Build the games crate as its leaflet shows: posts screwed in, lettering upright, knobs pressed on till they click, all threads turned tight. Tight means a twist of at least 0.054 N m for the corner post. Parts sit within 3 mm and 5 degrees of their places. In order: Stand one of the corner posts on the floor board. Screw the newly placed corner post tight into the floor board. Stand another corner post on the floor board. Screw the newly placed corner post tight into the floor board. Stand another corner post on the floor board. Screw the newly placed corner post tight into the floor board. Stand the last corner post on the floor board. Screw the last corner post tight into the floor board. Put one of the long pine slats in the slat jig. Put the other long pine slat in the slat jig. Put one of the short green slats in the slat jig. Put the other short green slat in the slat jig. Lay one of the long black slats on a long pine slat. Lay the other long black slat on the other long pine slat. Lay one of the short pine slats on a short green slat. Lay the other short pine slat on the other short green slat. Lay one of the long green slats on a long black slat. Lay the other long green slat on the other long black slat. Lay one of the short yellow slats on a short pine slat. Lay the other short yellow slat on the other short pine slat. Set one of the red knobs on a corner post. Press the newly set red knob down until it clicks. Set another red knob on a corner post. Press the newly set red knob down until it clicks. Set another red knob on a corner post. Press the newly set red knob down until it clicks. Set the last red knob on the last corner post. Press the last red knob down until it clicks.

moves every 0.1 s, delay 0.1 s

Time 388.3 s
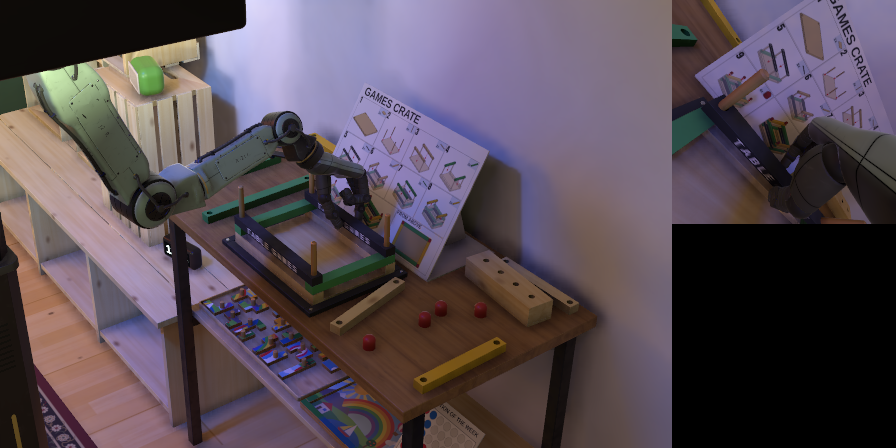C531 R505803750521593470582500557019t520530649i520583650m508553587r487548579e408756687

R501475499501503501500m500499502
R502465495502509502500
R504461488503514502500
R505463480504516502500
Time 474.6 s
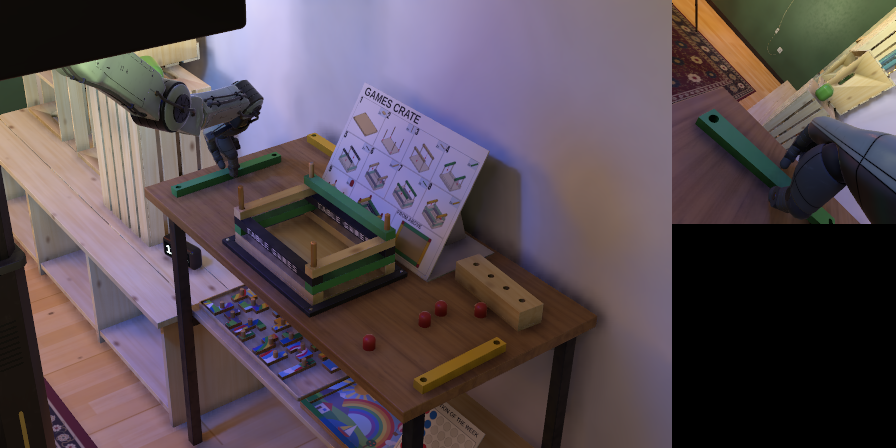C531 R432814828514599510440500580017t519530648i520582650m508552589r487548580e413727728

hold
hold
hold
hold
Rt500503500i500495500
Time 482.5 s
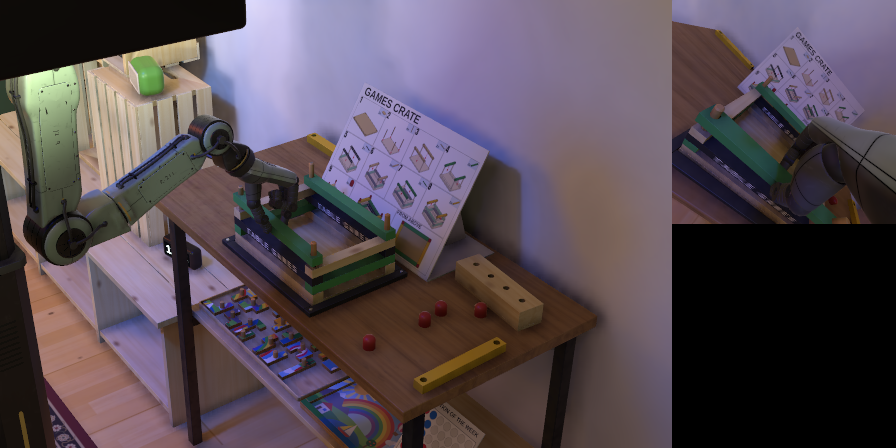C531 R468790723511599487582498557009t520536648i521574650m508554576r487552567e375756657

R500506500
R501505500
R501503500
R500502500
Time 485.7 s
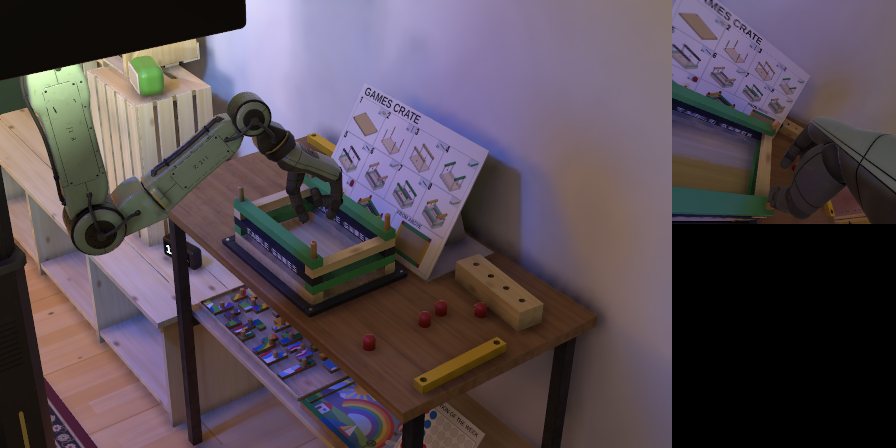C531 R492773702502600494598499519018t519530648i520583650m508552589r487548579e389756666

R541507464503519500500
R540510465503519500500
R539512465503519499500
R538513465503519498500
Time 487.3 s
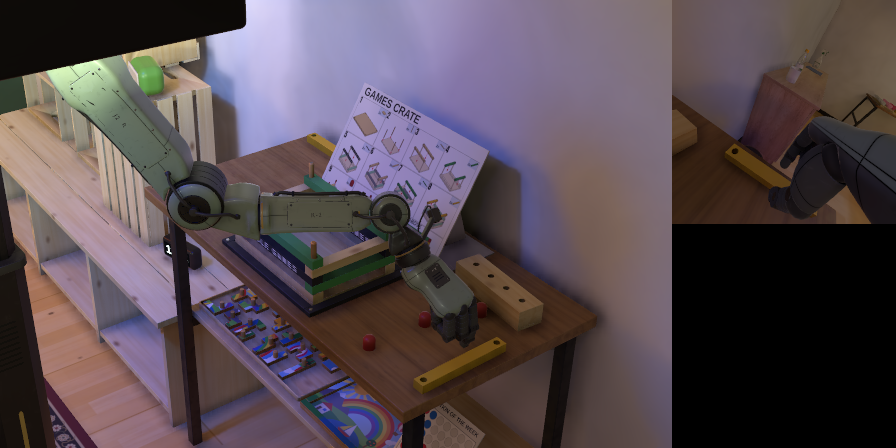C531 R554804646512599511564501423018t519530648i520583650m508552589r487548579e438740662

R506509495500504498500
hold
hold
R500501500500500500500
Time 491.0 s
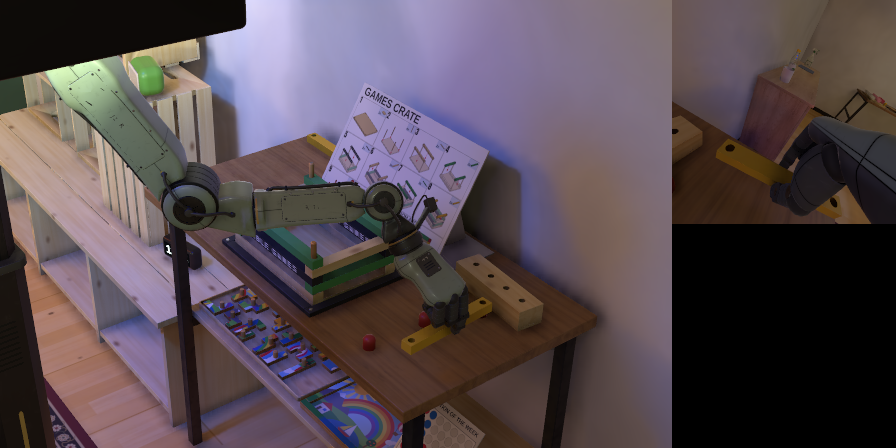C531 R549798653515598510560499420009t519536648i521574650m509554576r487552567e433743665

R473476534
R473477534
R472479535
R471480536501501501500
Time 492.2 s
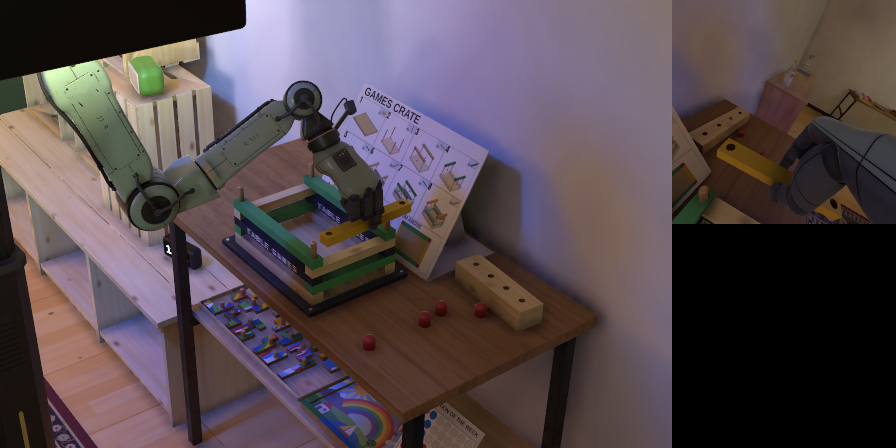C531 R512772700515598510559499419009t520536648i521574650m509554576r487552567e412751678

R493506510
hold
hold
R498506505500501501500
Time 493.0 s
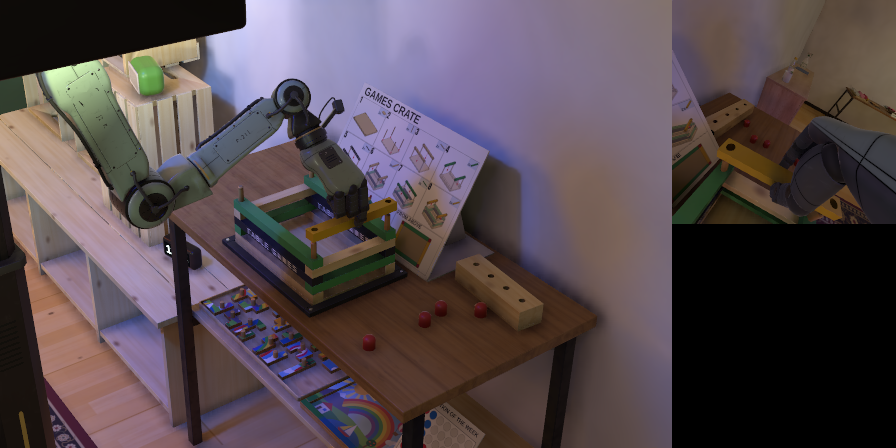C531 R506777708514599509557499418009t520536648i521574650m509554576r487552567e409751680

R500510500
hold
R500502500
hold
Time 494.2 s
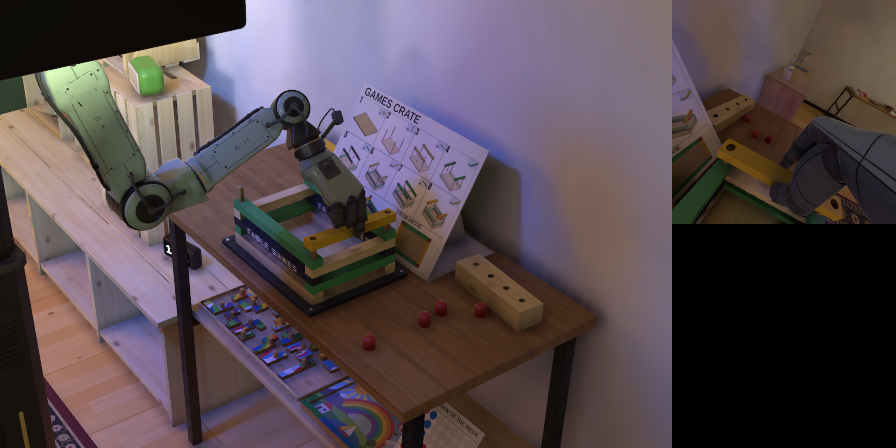C531 R506783708515599508557498418009t520535648i521574650m509554576r487552567e408752680

R500506500500500499500
R500507500
R500507500
R500506500
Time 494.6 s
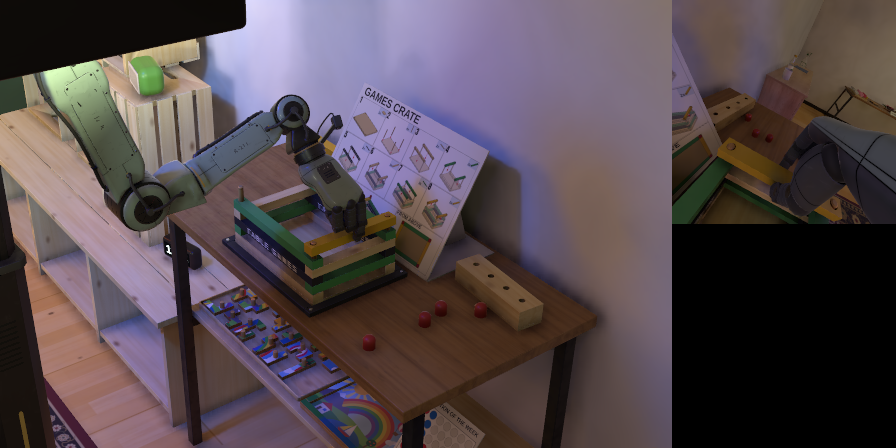C531 R506786708516598508557498418009t520535648i521574650m509554576r487552567e407752679

R500506500
R500505500
R500503500
hold
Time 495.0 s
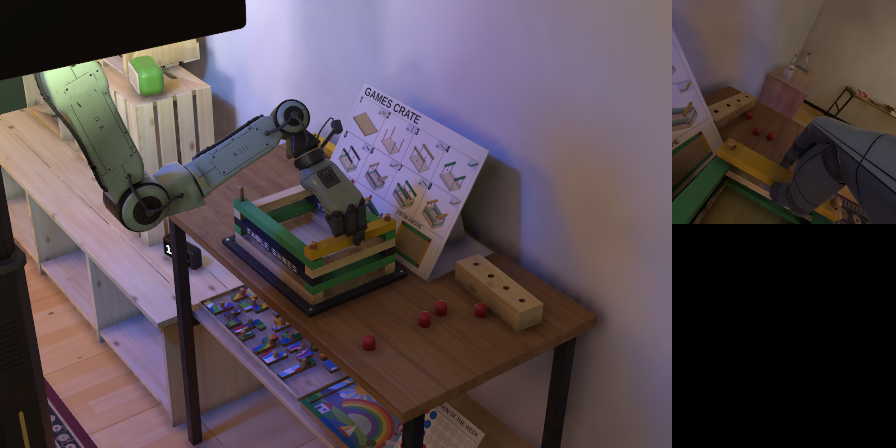C531 R506788708516598508557498418009t520535648i521574650m509554576r487552567e407752679

hold
Rt503514496i502487496
Rt500502500i500498500
Rt500499500i500501500
hold
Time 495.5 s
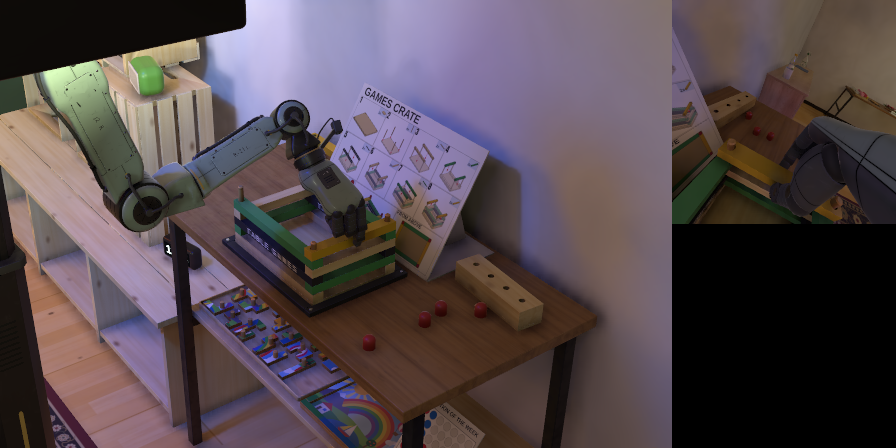C531 R506788708516598508557498418011t520534649i521576650m509554576r487552567e407752679

Rt500499500
Ri500500499
Rt500496500i499504500
Rt500495500i499506500m500501504r500498505
Rt500497500m500498508r500499506
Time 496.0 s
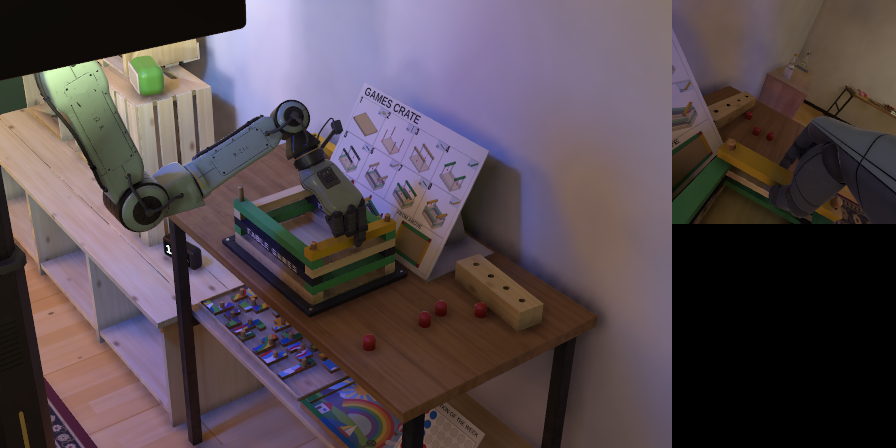C531 R506788708516598508557498418016t520531649i520579650m509555576r487552568e407752679

Rt500499500m500496507r500499506
Rt500501500m499499507r500499506
Rm499502504r500498505
Rm499502504r500498504
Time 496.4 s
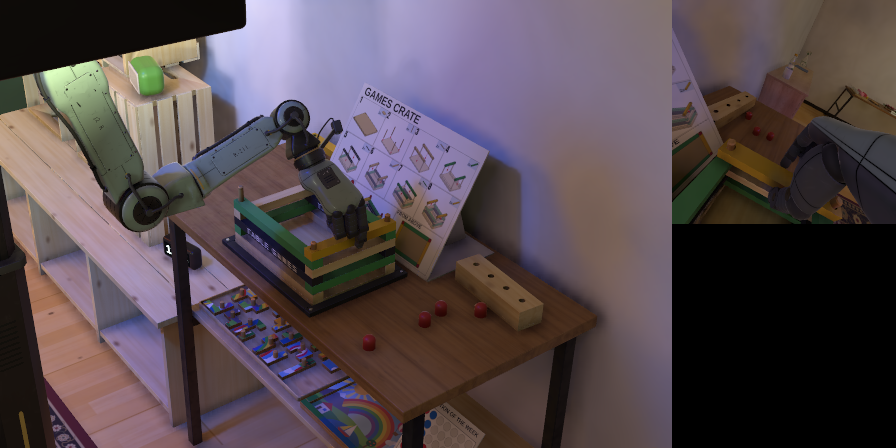C531 R506788708516598508557498418019t520529649i520583650m508552585r487550576e407752679

Ri500499500m500500503
hold
R500498500t500501500i500498500m500499502r500500501
R500488500i500499500m500500501
R499479506500498500500
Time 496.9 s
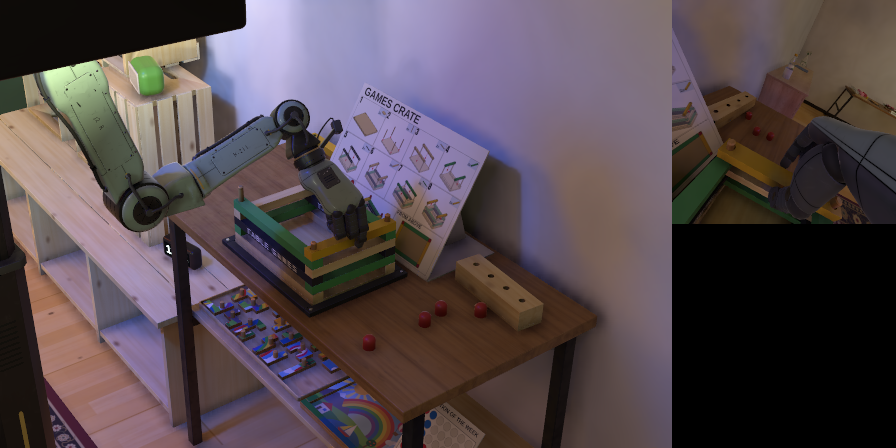C531 R506787708516598508557498418018t520530649i520582650m508552589r487548579e407752679

R496475519499493500500
R492476533497489500500
R489483544497486500500
R488489549497484500500
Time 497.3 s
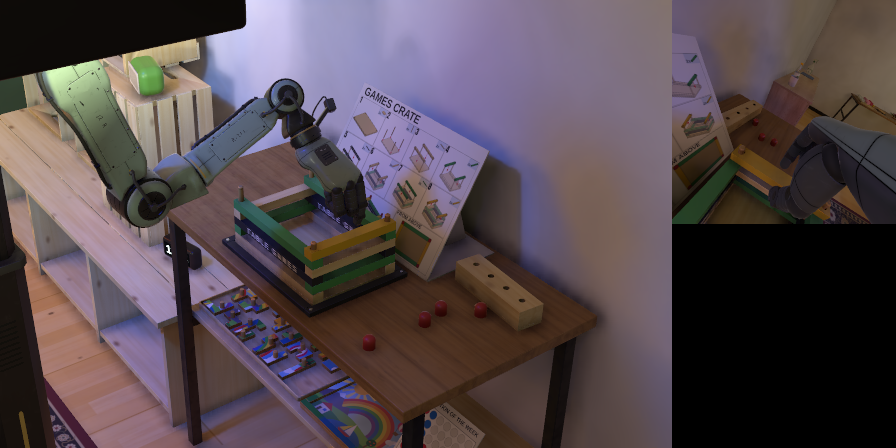C531 R504777716515599508564496423017t520531649i520582650m508552589r487548580e408751683

R488492551497483500500
R488494550497483500500
R488494550498482499500
R488496550498482499500
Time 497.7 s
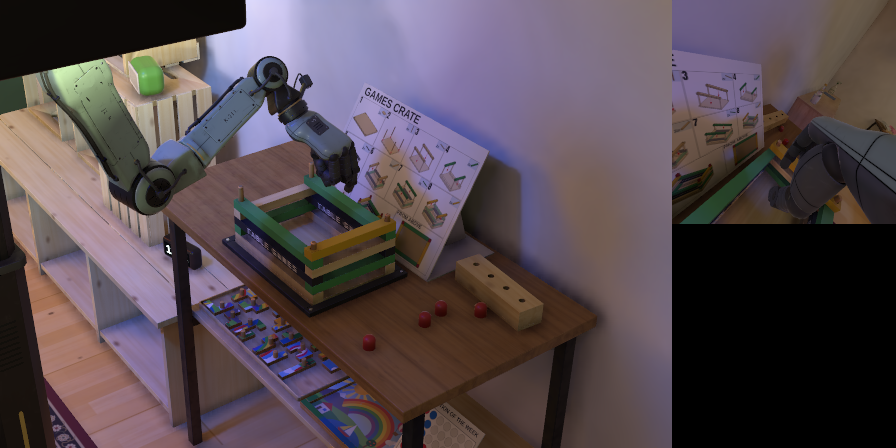C531 R499772738514599506581492442017t520531649i520582650m508552589r487548580e408749690

R487497550498482499500
R487497550498482498500
R488497549498482498500
R488498549499483498500
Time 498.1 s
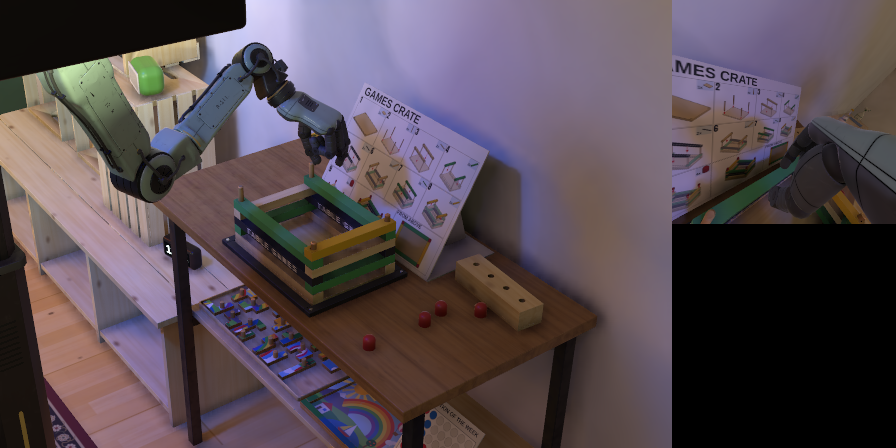C531 R494770760514599505594488467017t520531649i520582650m508552589r487548580e407747697

R488499549499483498500
R488500549499482498500
R488500548499482498500
R488501548499482497500
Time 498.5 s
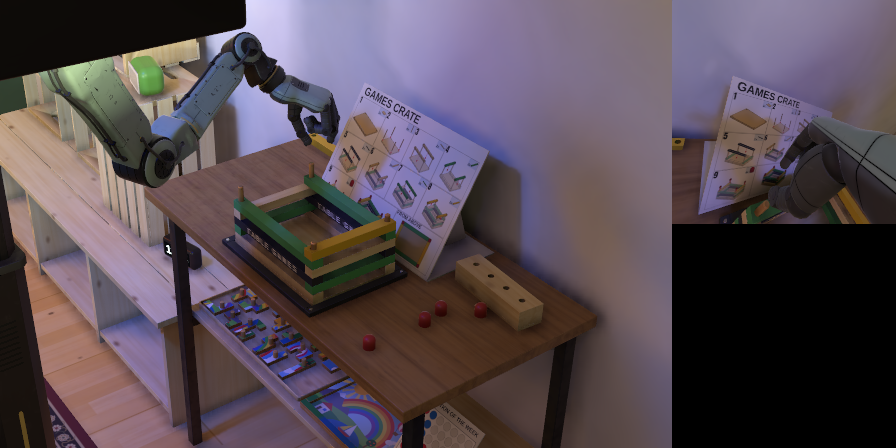C531 R488769782516599506599484493017t520531649i520582650m508552589r487548580e407744705

R488501550500482497500
R488502550500482497500
R488502550500483497500
R488503550500483497500
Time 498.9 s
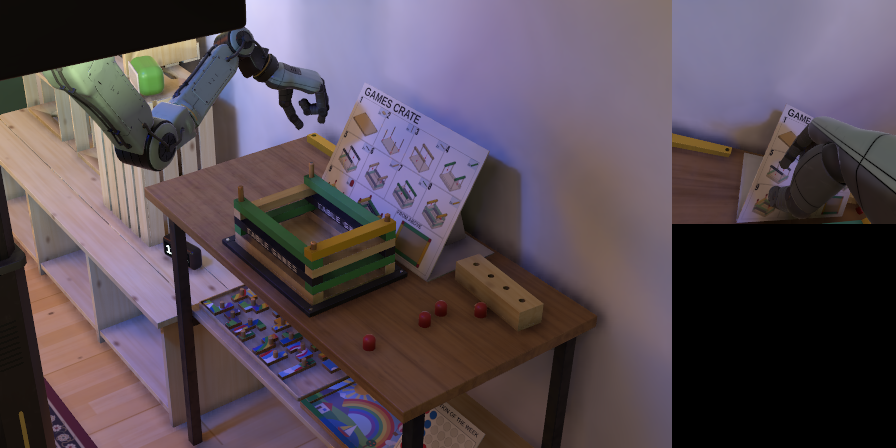C531 R483769804518598508596480520017t520531649i520582650m508552589r487548580e407739714

R488505550500483497500
R488506549501484498500
R488508547501485498500
R490509541501487498500
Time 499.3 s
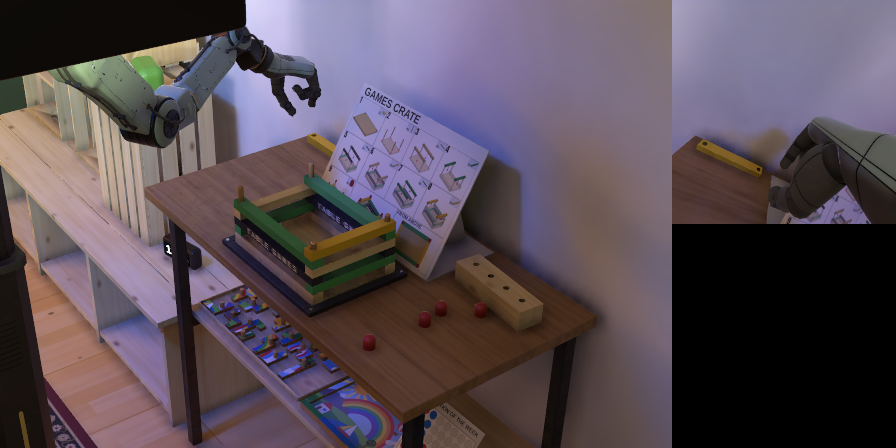C531 R477771826520597511587477544017t520531649i520582650m508552589r487548580e408732724

R493510530502490498500
R497508517502494499500
R499505506
hold
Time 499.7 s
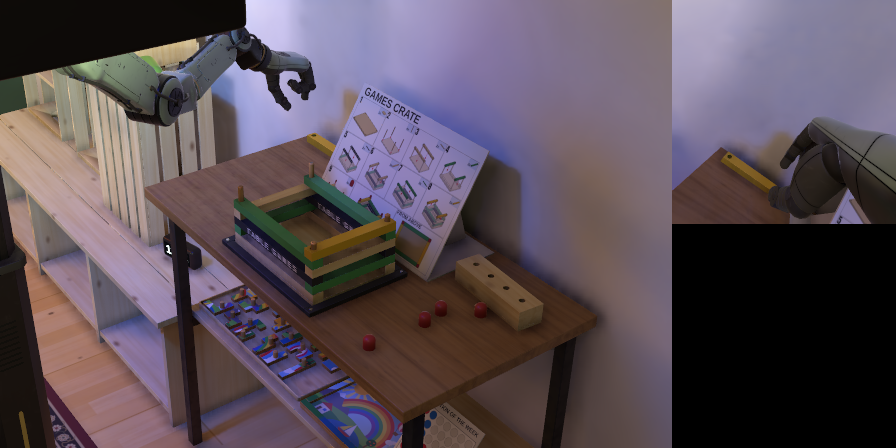C531 R474774840521597514579475556017t520531649i520582650m508552589r487548580e409725731

hold
hold
hold
hold
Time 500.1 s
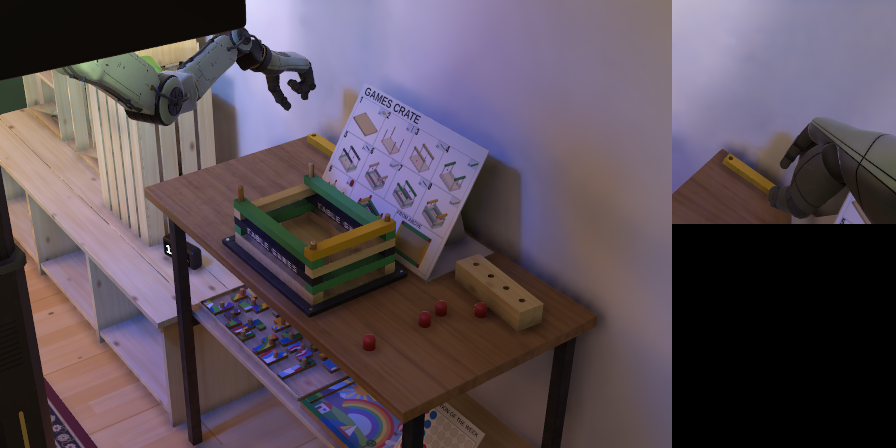C531 R474774841521597515579474556017t520531649i520582650m508552589r487548580e409725731

B506500500
B519500500
R502502502 B533500500
B542500500
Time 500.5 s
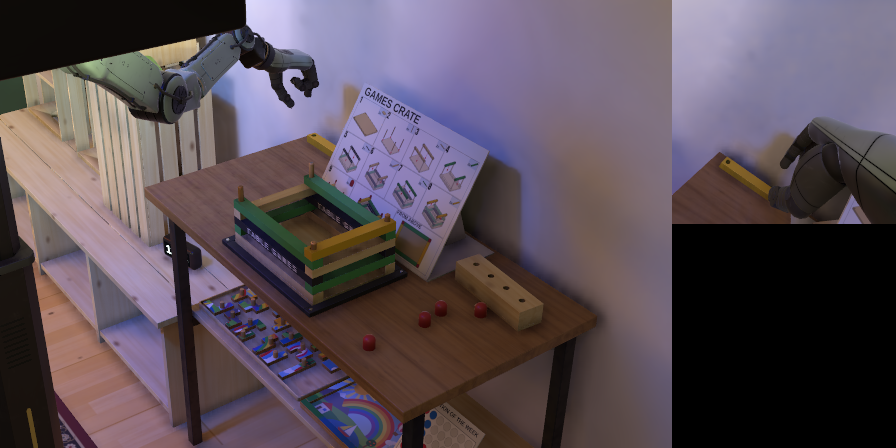C531 R477773843521596515578474556017t520531649i520582650m508552589r487548580e412725733

B545500500
B541500501
B532500501
B519500501
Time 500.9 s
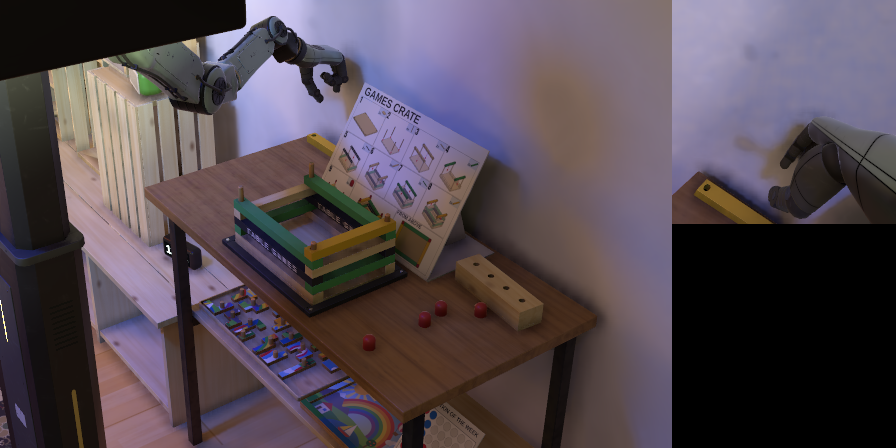C531 R495777857520597514579476557017t520531649i520582650m508552589r487548580e427725745

hold
hold
Ri500503500
Ri500501500
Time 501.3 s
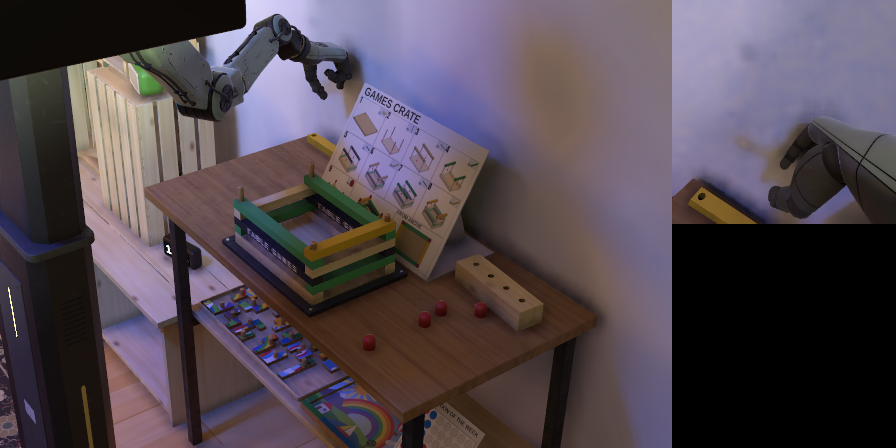C531 R494774857521597515578474556017t520531649i520581650m508553590r487548580e428729745

hold
hold
hold
hold
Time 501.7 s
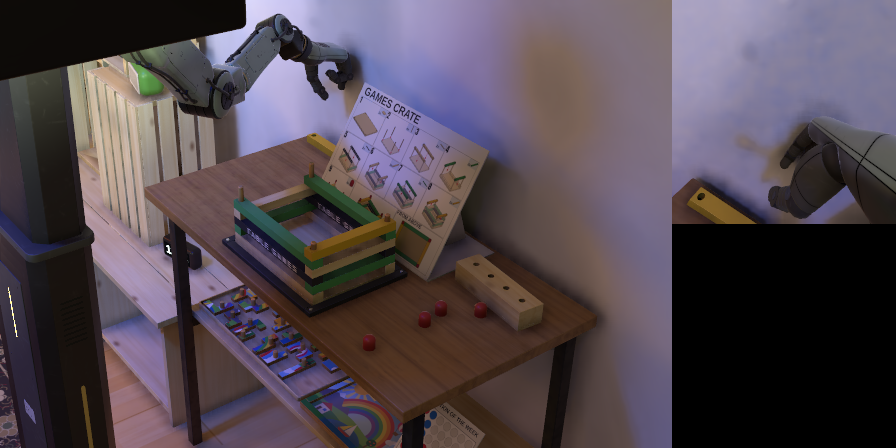C531 R496776858520597515579475557017t520531649i520582650m508553590r487548580e429727746

hold
R499500498
R501504500
R500508499e507496509
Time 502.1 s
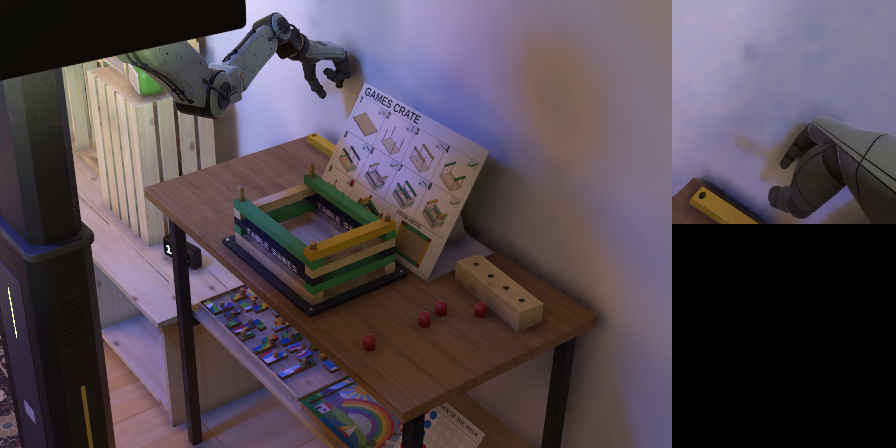C531 R495775857521597515578475556017t520531649i520582650m508553590r487548580e429727746

R498513498e507504509
R498519497e507509509
R499523498e507509509
R500523499e507509509
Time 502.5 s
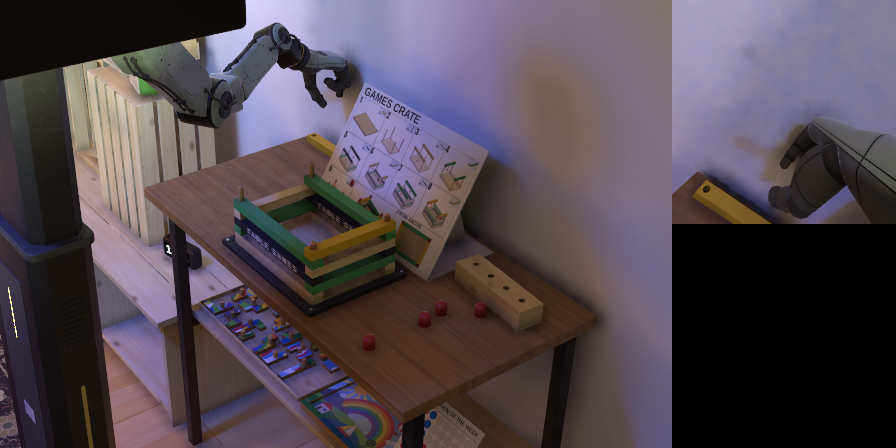C531 R495782857521597515578475557017t520531649i520582650m508553590r487548580e429733746

R499522499e507509509
R499519499e507509509
R498518498e507510509
R498519498e507510508
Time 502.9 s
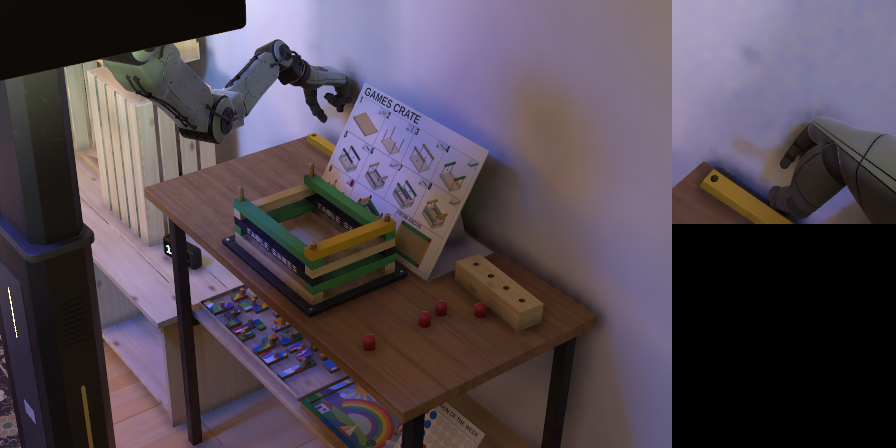C531 R495792858521597515578475557017t520531649i520582650m508553590r487548580e429741746

R499520498e506510508
R499520499e507510508
R499520498e507510508
R499517498e506510508
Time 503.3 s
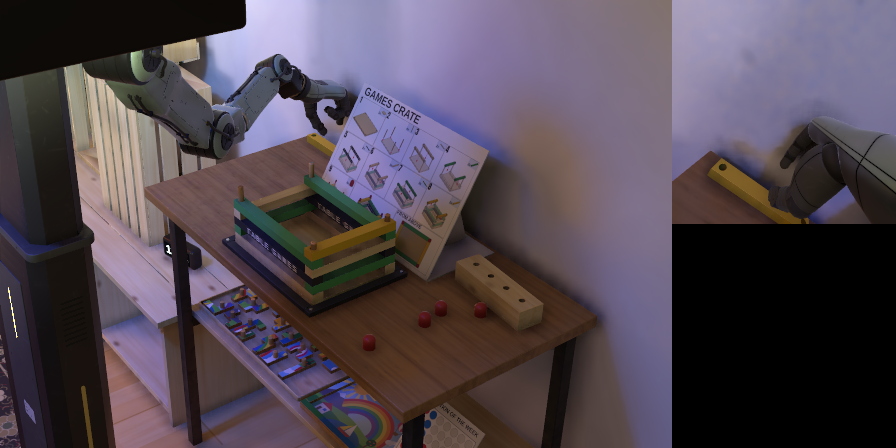C531 R495801858520597515579475557017t520531649i520582650m508553590r487548580e429751746

R499510498e506508508
R499503499
hold
hold
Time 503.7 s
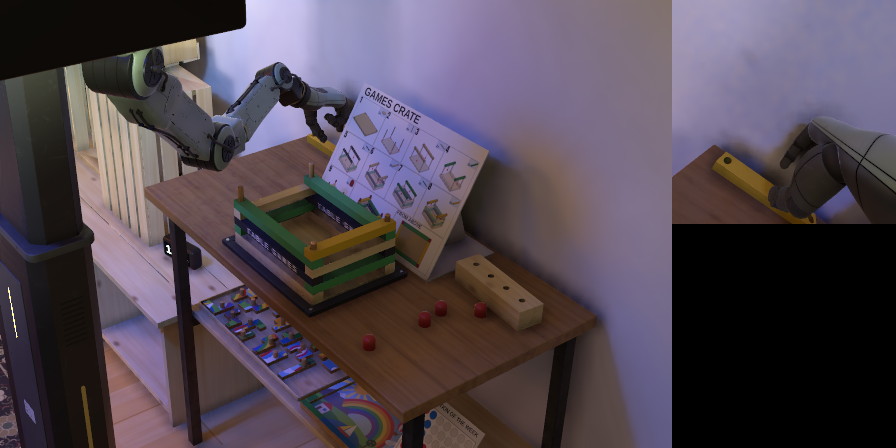C531 R495804858521597515579474556017t520531649i520582650m508553590r487548580e429757746

hold
hold
R500508497499500501500
R502515496
R502517497
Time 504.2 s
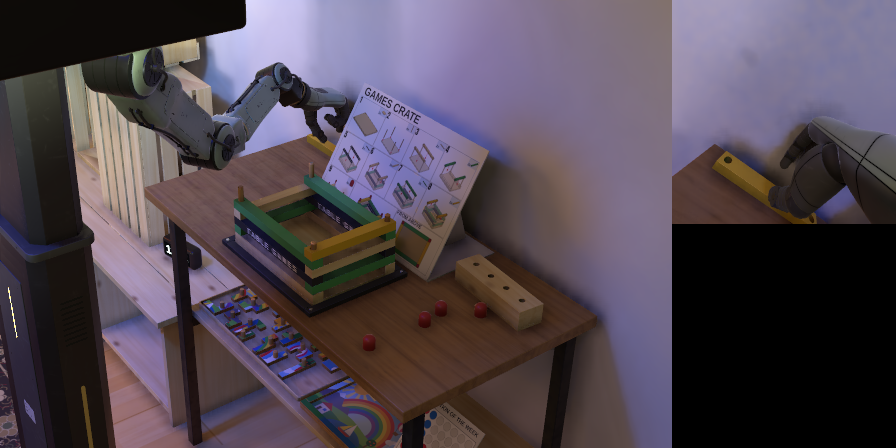C531 R495806857520597514579476557017t520531649i520582650m508553590r487548580e429757746

R501518498
R500517499500500500500
R499514498
R496508496498500502500
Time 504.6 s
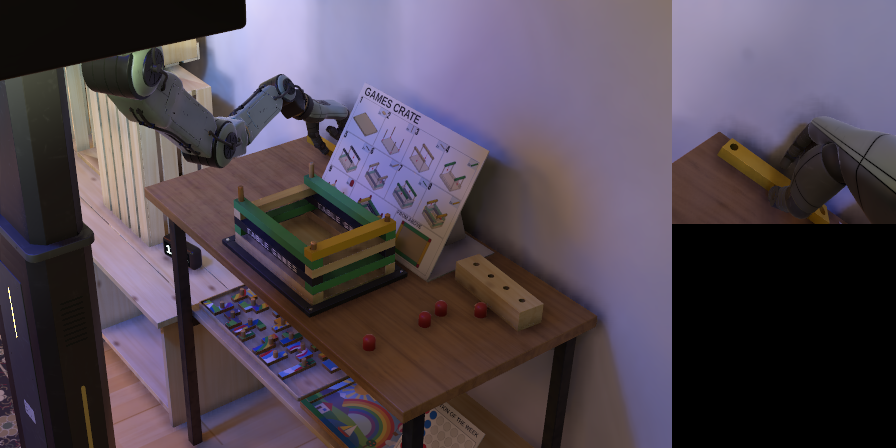C531 R496814857519597514579476557017t520531649i520582650m508553590r487548580e430756747

R494502495497500505500
R494502494495500508500
R494502494493500510500t500497501
R495501494492500510500
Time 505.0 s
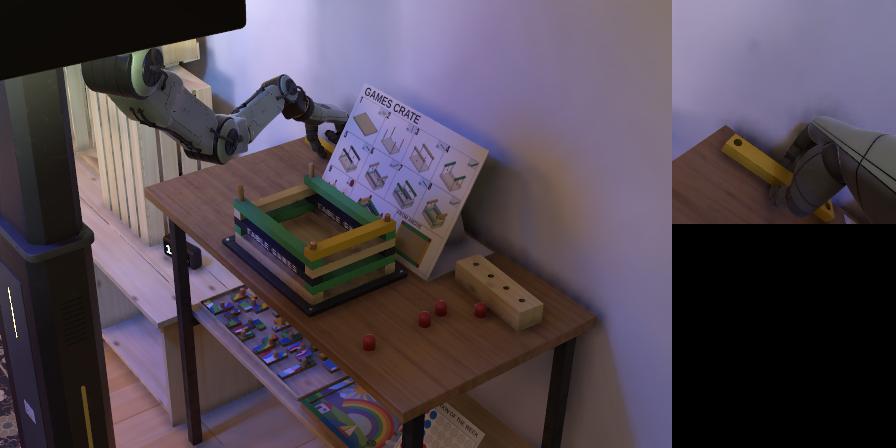C531 R495816856512599509580485558015t520533648i520582650m508553590r487548580e431754748

R496501496493500508500t500496501
R498500497496500505500
Rt500497500
hold
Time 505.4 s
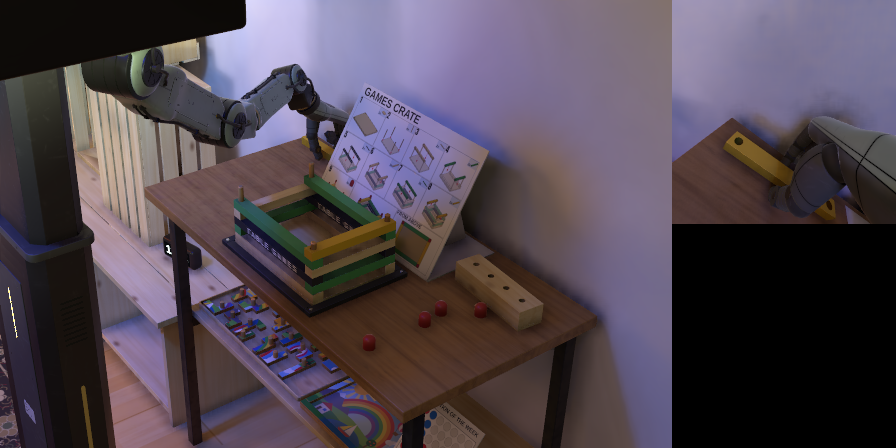C531 R493817855500600500581500558018t520530649i520582650m508553590r487548580e435747753

Rt500501500
hold
Rt500502500
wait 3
R498498497
hold
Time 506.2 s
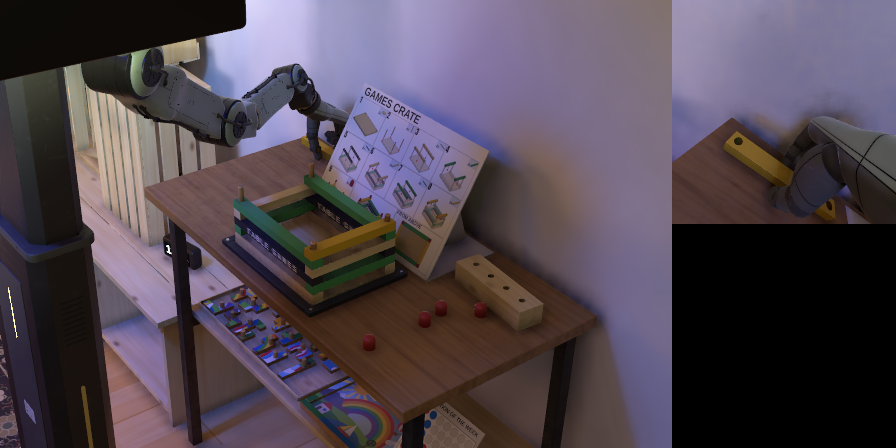C531 R493817855500600500581500558018t520530649i520582650m508553590r487548580e435747753

hold
R499499497
hold
Rt500505500i500497500
Rt500506500i500495500
Rt500506500i500495500
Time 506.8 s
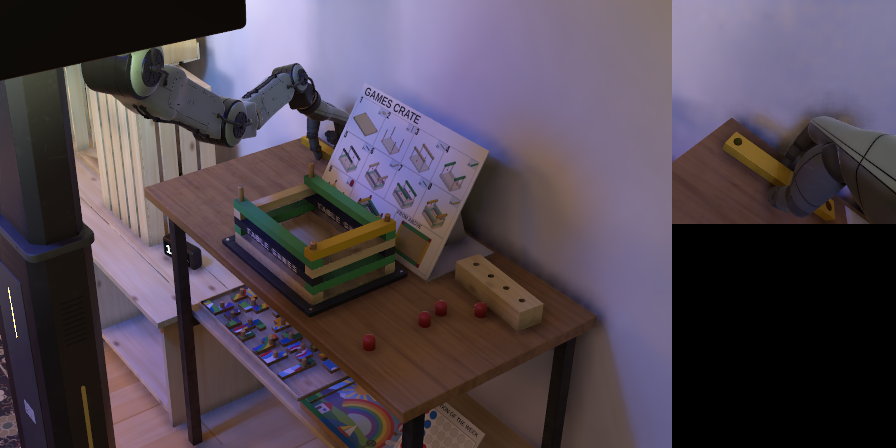C531 R493817855500600500581500558016t520531649i520581650m508553590r487548580e435747753

Rt500505500i501495500
Rt500504499i500496499
Rt501512496i502488496m500500497r500500497
Rt502520493i503480493m500500496r500500496
Rt502523492i504478492m500500496
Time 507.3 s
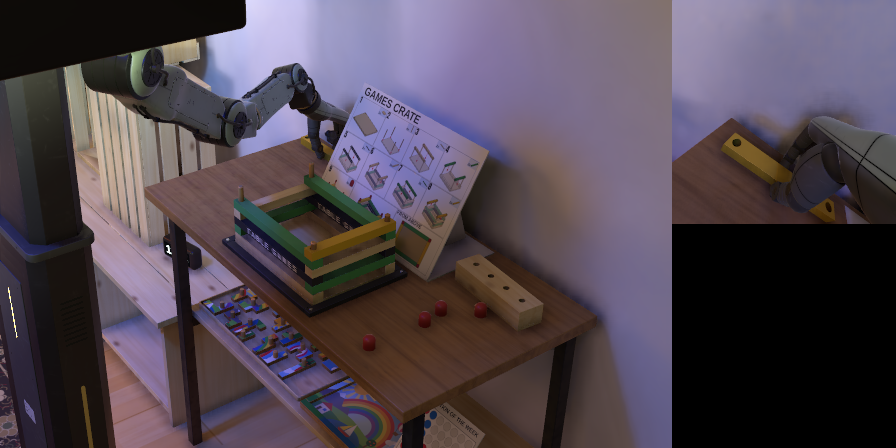C531 R493817855500600500581500558009t520537649i521577650m508553589r487548579e435747753

Ri503479493m500500496r500500497
Rm500500496r500500497
Rm500500496r500500497
Rm500500496r500501497
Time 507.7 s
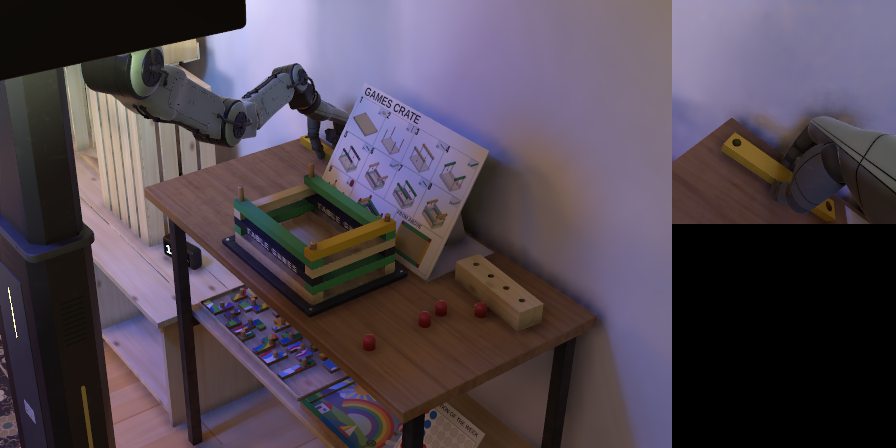C531 R493817855500600500581500558008t520538648i521576650m508553583r487548574e435747753

Rm500500496r500501497
R498495497
R498488497m500501497r500501497
R498481497
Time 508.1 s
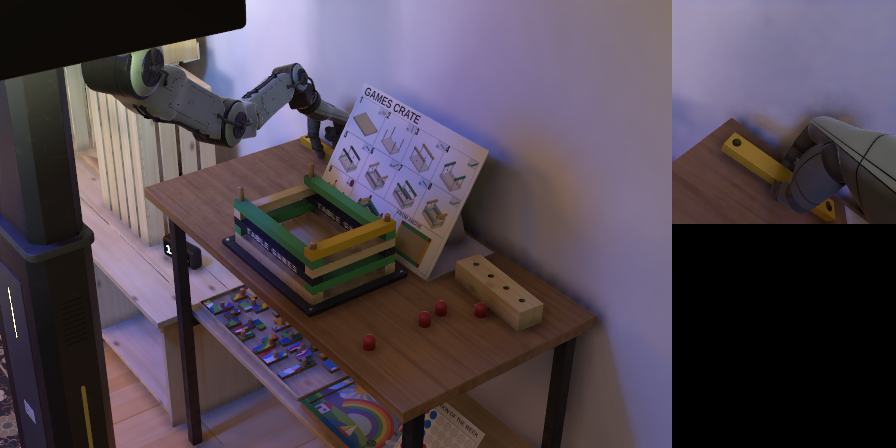C531 R493816855500600500581500558008t520538648i521577650m508553578r487549571e435747753

R499475498
R499475499m500500499r500502499
R499480499
R499488498
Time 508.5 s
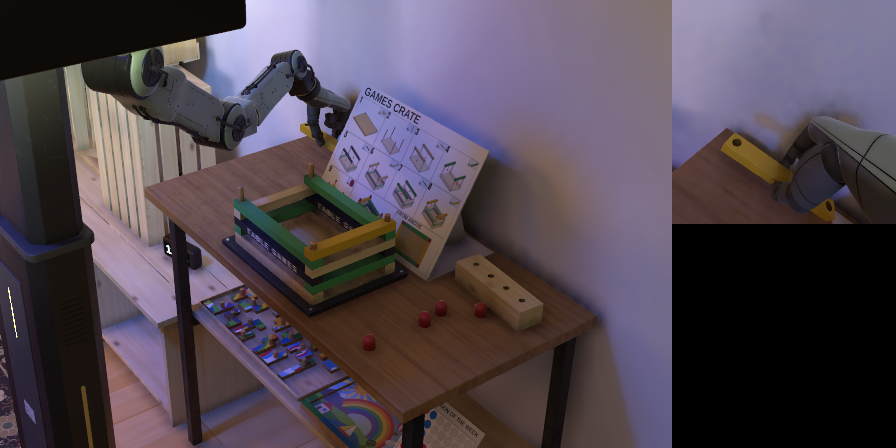C531 R493807855500600500581500558008t520538648i521577650m508554576r487551568e435748752

R499495498
hold
hold
R499498498
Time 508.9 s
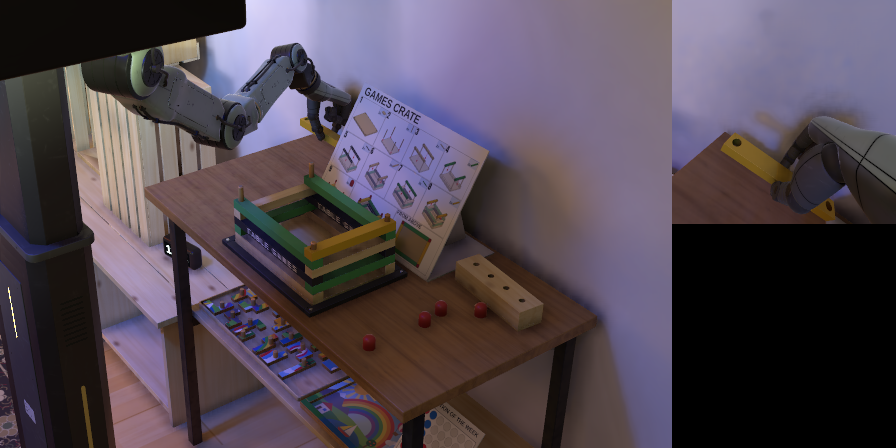C531 R493804855500600500581500558008t520538648i521577650m508554576r487552568e435748752

R499493498e507483507
R499487498e507476507
R498482498e507470507
R498478498e507468507
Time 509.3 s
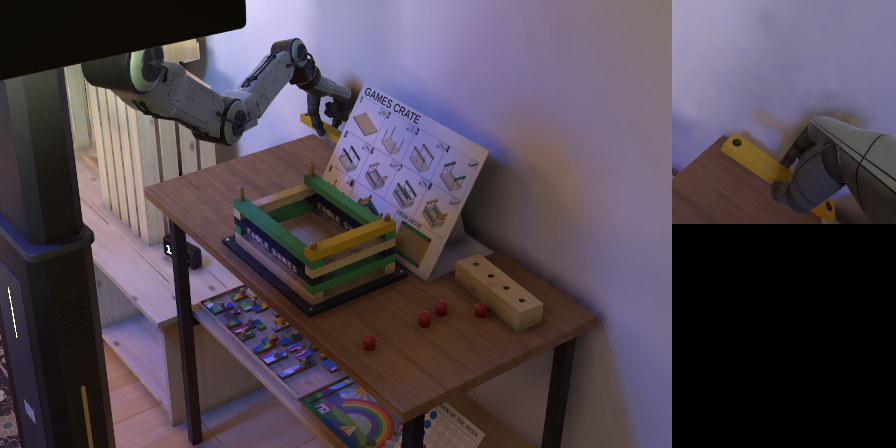C531 R493800855500600500581500558008t520538648i521577650m508554576r487552568e435746752

R498475498e507468508
R499477498e507468508
R499479498e507468508
R499482498e507468507
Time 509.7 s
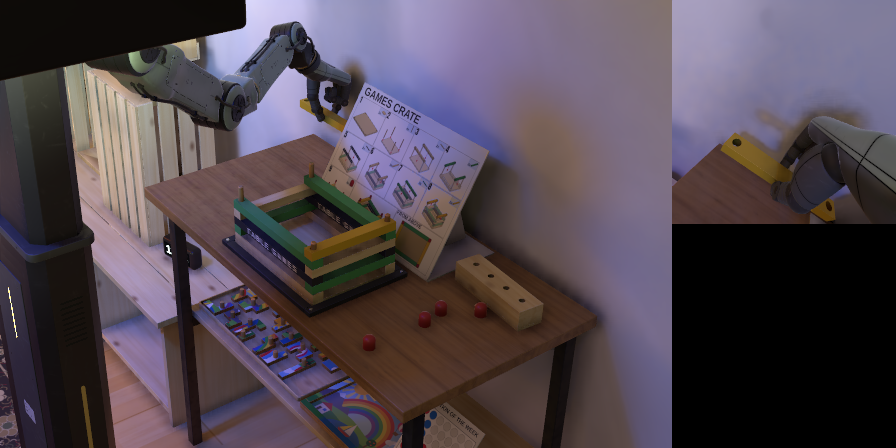C531 R493790855500600500581500558008t520538648i521577650m508554576r487552568e435737752

R499481498e507468507
R498480498e507468508
R498480498e507468508
R499480498e507468508
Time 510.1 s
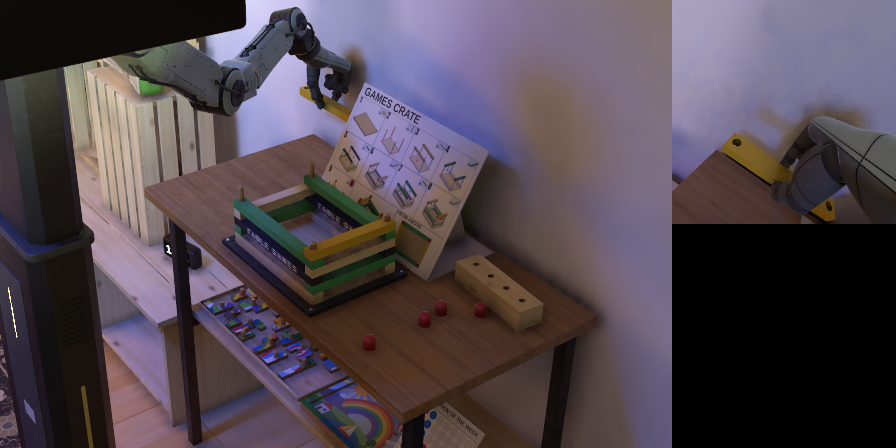C531 R493781855500600500581500558008t520538648i521577650m508554576r487552568e435729752

R499481498e507468508
R499481498e507468508
R498481498e507468508
R498481498e507467508
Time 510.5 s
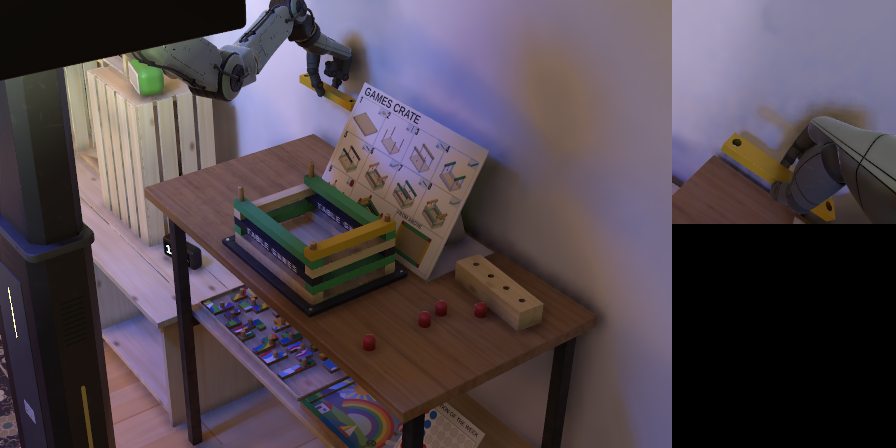C531 R493773855500600500581500558008t520538648i521577650m508554576r487552568e435721752

R498481498e507466508
R499480498e508466508
R499480498e508467508
R499484498e508467508
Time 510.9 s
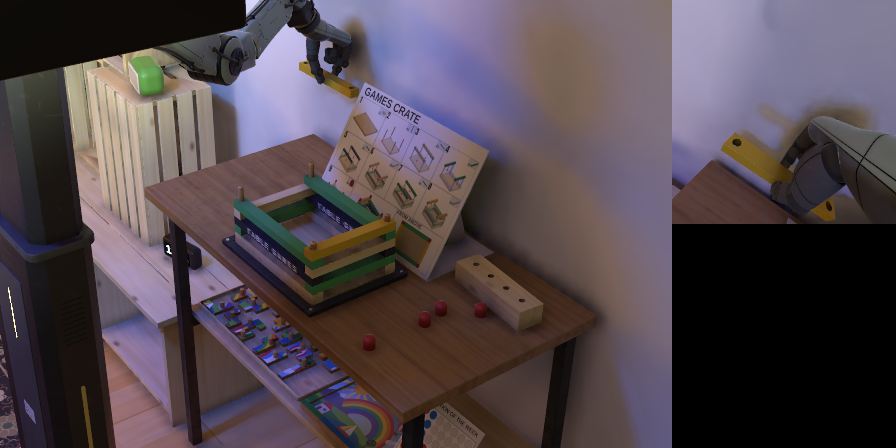C531 R493764855500600500581500558008t520538648i521577650m508554576r487552568e434712752

R498490498e508470508
hold
hold
R499499498
